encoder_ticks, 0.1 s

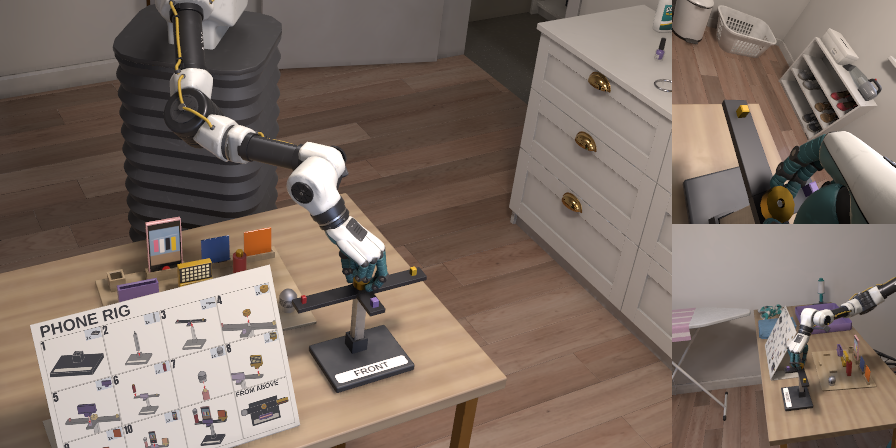R joints 18 52 70 52 -58 -6, 475 -618 187, 0 0 -100, 98 -19 0, 24, tips 15 27 124, 25 66 125, 6 66 125, -10 40 60, -21 40 55. Torso joints 454. Base. Camera 659 -2100 1373, -13 80 -58, 98 20 5
2253,2643,2841,2643,1385,1981,24,15,27,124,25,66,125,6,66,125,-10,40,60,-21,40,55,454,0,0,2048

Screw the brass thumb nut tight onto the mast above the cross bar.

2234,2601,2888,2425,1357,2297,9,17,45,119,23,57,123,6,58,122,-10,41,58,-21,40,53,454,0,0,2048
